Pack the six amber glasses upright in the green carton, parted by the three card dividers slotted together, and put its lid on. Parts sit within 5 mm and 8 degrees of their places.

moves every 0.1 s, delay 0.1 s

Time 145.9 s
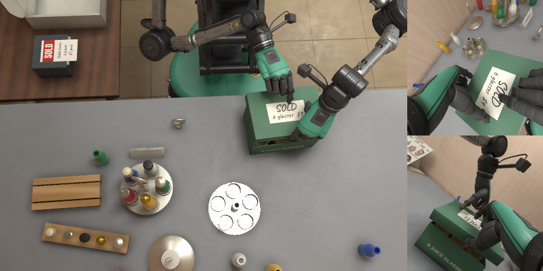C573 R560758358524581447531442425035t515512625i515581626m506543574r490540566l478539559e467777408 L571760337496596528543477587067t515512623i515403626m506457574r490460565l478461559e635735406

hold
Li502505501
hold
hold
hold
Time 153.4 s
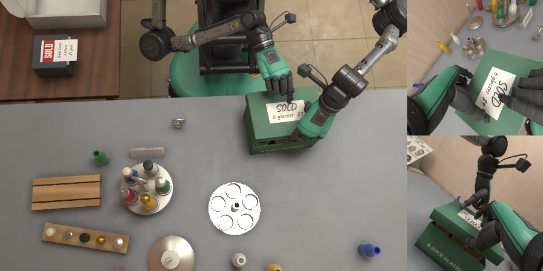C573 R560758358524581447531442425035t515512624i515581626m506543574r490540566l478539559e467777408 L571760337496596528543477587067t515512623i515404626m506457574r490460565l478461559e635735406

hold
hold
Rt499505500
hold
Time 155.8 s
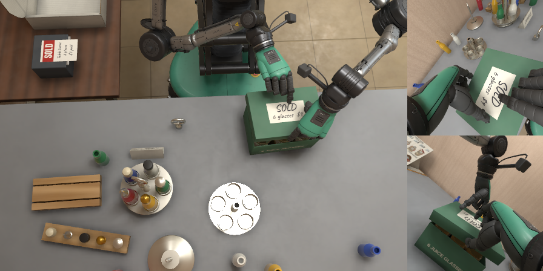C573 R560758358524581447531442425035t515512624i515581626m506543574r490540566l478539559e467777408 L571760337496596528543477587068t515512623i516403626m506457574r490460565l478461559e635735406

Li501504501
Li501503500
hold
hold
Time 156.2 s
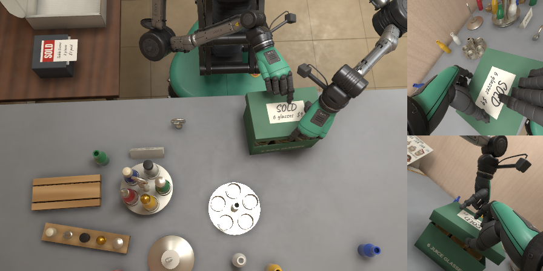C573 R560758358524581447531442425034t515513624i515581626m506543574r490540566l478539559e467777408 L571760337496596528544477587068t515512623i516402626m506457574r490460565l478461559e635735406

hold
Rt500504500
Li501505502
Li501506502
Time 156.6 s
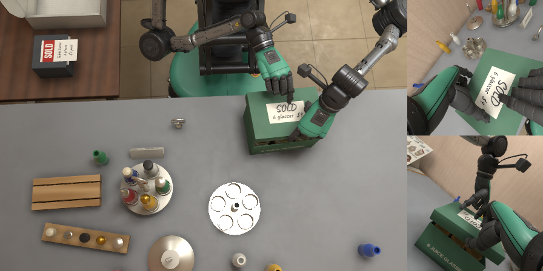C573 R560758358524581447531442425034t515513624i515581626m506543574r490540566l478539559e467777408 L571760337496596528544477587069t515512623i516401625m506457574r490460565l478461559e635735406

Li501507502
hold
Li500506501
hold
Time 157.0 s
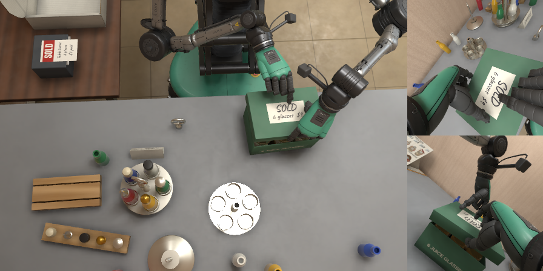C573 R560758358524581447531442425035t515513625i515581626m506543574r490540566l478539559e467777408 L571760337496596528544477587068t515512623i516402626m506457574r490460565l478461559e635735406

Rt500504500
Li501504501
hold
R500501497501500501500 L501502500501500500500
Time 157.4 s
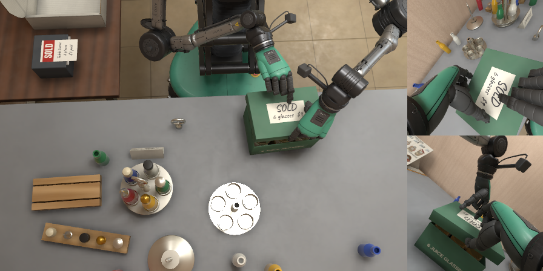C573 R560758358524581447531442425035t515512625i515581626m506543574r490540566l478539559e467777408 L571760337496596528544477587068t515512623i515403626m506457574r490460565l478461559e635735406

R502503492504501501500 L502507495504501501500i502504501
R503504489506501501500 L503511491507501501500
R504505487507501501500t499504499 L504513490508501501500
R503506489506501501500 L503512492507501501500i502504501
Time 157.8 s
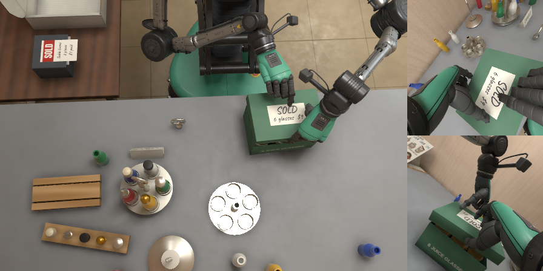C573 R561759355522585452532447422035t515512625i515581626m506543574r490540566l478539559e470777406 L572763335495594533544472585068t515512623i515402626m506457574r490460565l478461559e633736403

R501508494 L501511496
R499508498 L499510500
R496506499t499505500 L497506501i501504501
R494503498500500499500 L495503501500501498500
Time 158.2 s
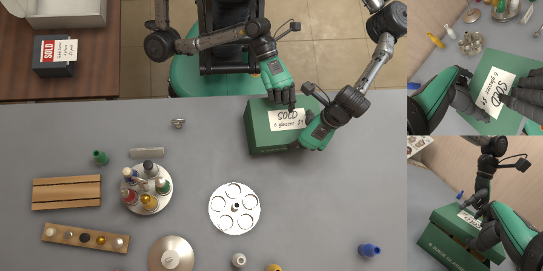C573 R562762353521587455532450419035t515512624i515581626m506543574r490540566l478539559e470777407 L572767333495592538545468584068t515512623i516402626m506457574r490460565l478461559e631737402

R493504498500500496500e489501504 L495503500500501496500
R495505500500501495500 L495503501501500495500
R497504502 L497502504i501503501
R499503504498500498500 L499501507499501498500
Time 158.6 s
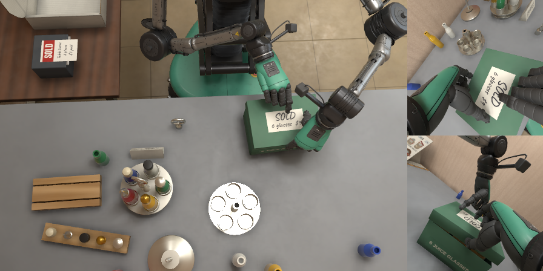C573 R560764353525586455529449419035t516513624i515581626m506543574r490540566l478539559e467778409 L571768333499592538543466583068t515512623i515402626m506457574r490460565l478461559e629736401

R499507505494500499500 L500502507495501499500
R498511504492500499500t498504500 L500505506493500499500i502504501e512501510
R499514502 L500509503495500499500i502504501
R500514499 L500511500
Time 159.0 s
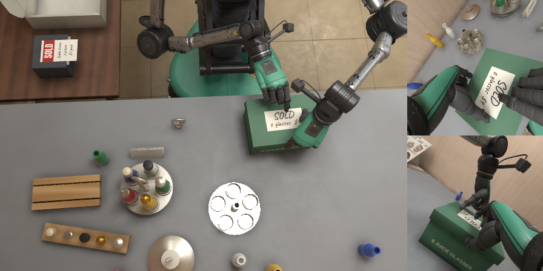C573 R560767355527582450528443423035t515513624i515581626m506543574r490540566l478539559e464780412 L571770335501595532543471585069t515512623i515400625m506457574r490460565l478461559e633737404

R500513498t499504500 L500513499
R499510500 L500511498i501503501
R498505505 L501506495
R498498509 L501499492
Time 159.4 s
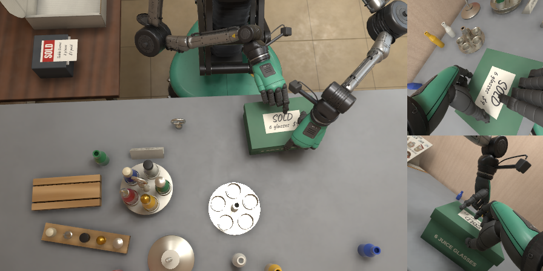C573 R560772355527582449528443423034t514514624i515581626m506543574r490540566l478539559e462781414 L571774334501595532543471585068t515512623i516402626m506457574r490460565l478461559e632738404

R498490511t500501500 L501490489i501500500
R499481512t501497500e505498495 L502481488i499493498
R499473513e508496491 L502473488i499491497
R499467513t501497500e513495489 L502468489
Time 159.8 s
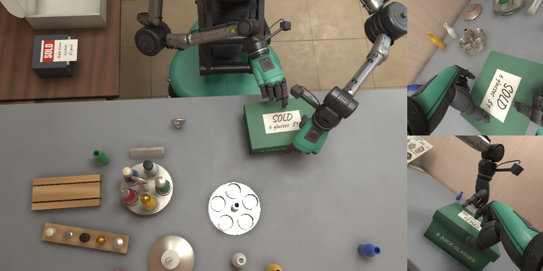C573 R559766360527582449528443423032t514515624i515581626m506543574r490540566l478539559e464781413 L571769330501595532543471585069t515512623i516400625m506457574r490460565l478461559e629735400

R498462511e517494487 L501463490
R498464509 L500464492
R499471506 L501471494
R500482504 L501482497
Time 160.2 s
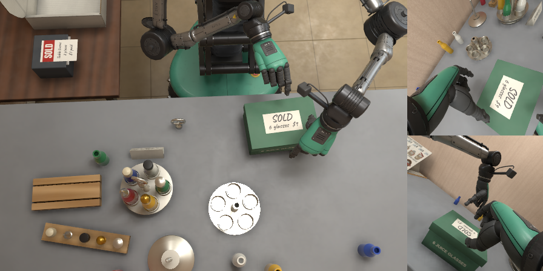C573 R559752364527582449528443423034t515513624i515581626m506543574r490540566l478539559e470778408 L572755326501595532543471585072t515512623i516395623m506457574r490460565l478461559e626729397

R500491502 L500491499
hold
hold
L500500500
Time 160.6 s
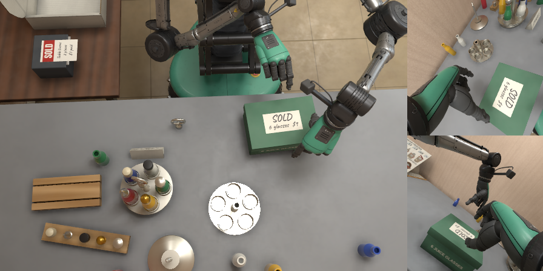C573 R559749365527582449528443423034t515513624i515581626m506543574r490540566l478539559e472778407 L572752325501595532543471585072t515512623i516395623m506457574r490460565l478461559e625728396

hold
hold
L500501501
R500500501
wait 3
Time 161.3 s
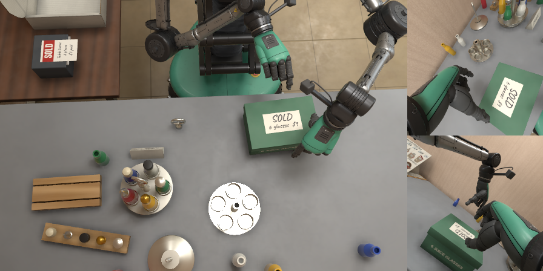C573 R559749365527582449528443423034t515513624i515581626m506543574r490540566l478539559e472778408 L572752325501595531543471585072t515512623i516395623m506457574r490460565l478461559e626728396

hold
hold
hold
hold
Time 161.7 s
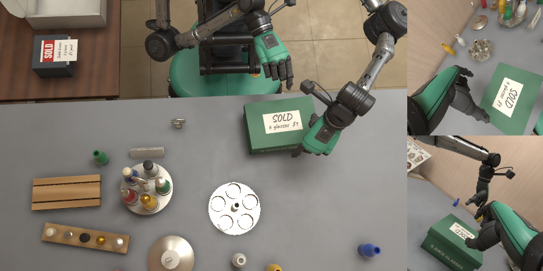C573 R559749365527582449528443423034t515513624i515581626m506543574r490540566l478539559e472778408 L572752325501595532543471585072t515512623i516395623m506457574r490460565l478461559e626728396

hold
hold
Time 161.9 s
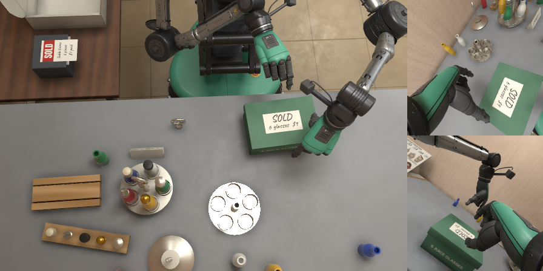C573 R559749365527582449528443423034t515513624i515581626m506543574r490540566l478539559e472778408 L572752325501595532543471585072t515512623i516395623m506457574r490460565l478461559e626728396

hold
hold
hold
hold
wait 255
done
